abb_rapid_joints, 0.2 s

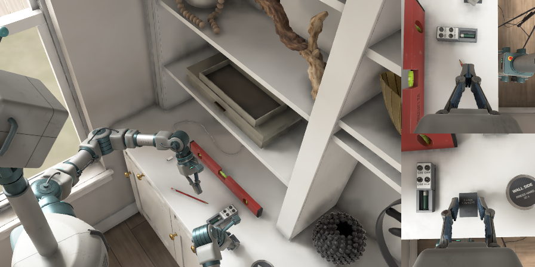R joints 63 37 -66 116 -141 90 64, 543 -128 46, 56 3 -83, 6 -100 1, 40. L joints 73 40 -64 92 -83 75 -41, 543 101 86, 2 -57 -82, -100 -4 1, 0. Torso joints 321. Base. Camera 118 -590 1356, 35 55 -75, 84 -54 0
T_ROB_R: MoveAbsJ [63.4,37.2,-65.9,115.9,-141.4,89.8,63.5], vmax, fine, tool0;
T_ROB_R: g_MoveTo 40.3;
T_ROB_L: MoveAbsJ [72.7,40.3,-64.4,92.2,-82.8,75.2,-41.4], vmax, fine, tool0;
T_ROB_L: g_MoveTo 0.0;
Set_torso [320.9];
Set_base [0.0,0.0,0.0];

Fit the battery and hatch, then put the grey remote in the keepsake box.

T_ROB_R: MoveAbsJ [64.9,29.8,-67.3,113.3,-143.3,93.8,66.4], vmax, fine, tool0;
T_ROB_R: g_MoveTo 30.7;
